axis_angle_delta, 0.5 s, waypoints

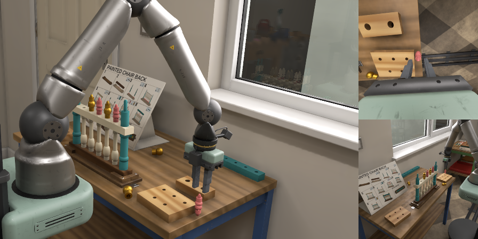R 420 -193 98, 0 0 -100, 0 -100 0, 29. Base. Camera -441 -921 657, 68 66 -31, 71 -70 7

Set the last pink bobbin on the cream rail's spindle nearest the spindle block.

position: 0.0 0.1 -3.6; rotation: -0.78 -0.45 -0.43 0.1
base: 0.0 0.0 0.0
